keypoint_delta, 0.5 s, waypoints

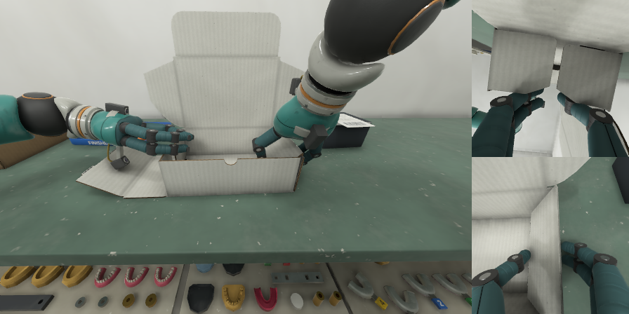R 94 164 283, -8 87 50, 100 4 8, 47, tips 0 -39 145, 12 25 146, -12 24 147. L -104 123 285, 98 21 4, -7 13 99, 21, tips 0 20 146, 12 -18 147, -12 -18 147. Base. Head 0 30. Camera 1062, 0 50 87, 100 0 0

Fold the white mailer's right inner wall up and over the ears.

R492510494535496520517484512t500500500i500491500m500491500 L499503501500501504500499496t500502500i500502500m500500500
